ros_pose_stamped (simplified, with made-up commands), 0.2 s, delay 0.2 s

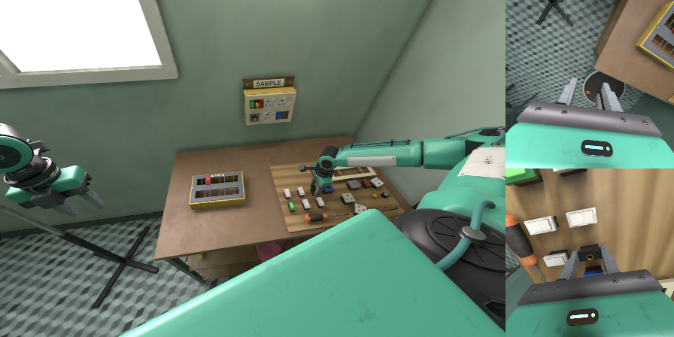R 424 -491 45, 0 0 -100, 96 -26 0, 43. L 497 277 317, 0 1 -100, -1 -100 -1, 48. Base. Head -24 49. Camera 126 -33 714, 60 -27 -75, -41 -91 0
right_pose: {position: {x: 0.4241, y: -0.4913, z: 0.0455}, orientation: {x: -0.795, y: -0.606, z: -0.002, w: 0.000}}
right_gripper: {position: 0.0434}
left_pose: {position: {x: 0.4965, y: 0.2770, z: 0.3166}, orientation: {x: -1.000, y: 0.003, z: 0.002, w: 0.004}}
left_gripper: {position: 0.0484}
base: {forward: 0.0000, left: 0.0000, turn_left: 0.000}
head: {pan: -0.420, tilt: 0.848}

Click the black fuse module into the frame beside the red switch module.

right_pose: {position: {x: 0.4244, y: -0.4912, z: 0.0613}, orientation: {x: -0.795, y: -0.606, z: -0.002, w: 0.001}}
right_gripper: {position: 0.0336}
left_pose: {position: {x: 0.4965, y: 0.2768, z: 0.3167}, orientation: {x: -1.000, y: 0.003, z: 0.001, w: 0.003}}
head: {pan: -0.418, tilt: 0.849}
